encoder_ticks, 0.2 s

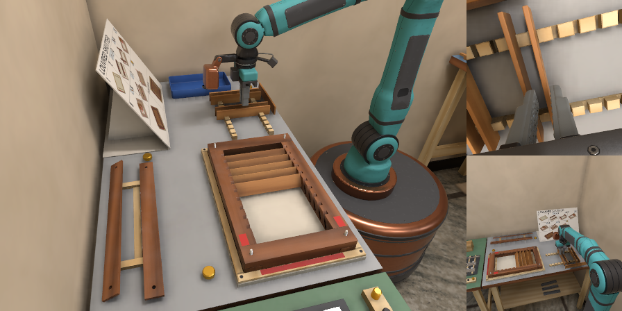R joints -1 -4 114 0 70 -4, 595 8 67, 0 0 -100, -9 100 0, 16. Camera 793 966 607, -13 -77 -62, -99 16 2
2039,1999,3347,2050,2844,1998,16

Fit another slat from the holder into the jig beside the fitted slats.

2039,2003,3359,2050,2828,2004,16
